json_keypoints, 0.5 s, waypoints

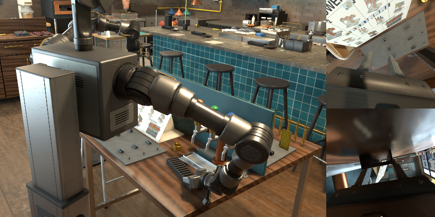R 360 -287 30, 44 78 -44, -87 49 0, 56. L 610 261 312, 0 0 -100, -86 -51 0, 44. Base. Camera -696 -880 817, 76 54 -36, 59 -81 2
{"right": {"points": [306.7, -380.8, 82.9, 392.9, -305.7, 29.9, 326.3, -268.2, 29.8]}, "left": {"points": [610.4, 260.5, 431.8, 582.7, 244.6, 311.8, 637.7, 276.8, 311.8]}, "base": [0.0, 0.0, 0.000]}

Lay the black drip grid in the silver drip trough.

{"right": {"points": [302.2, -390.8, 103.2, 383.9, -313.3, 49.8, 325.0, -280.5, 49.9]}, "left": {"points": [610.5, 260.2, 432.5, 582.8, 244.3, 312.5, 637.8, 276.6, 312.5]}}
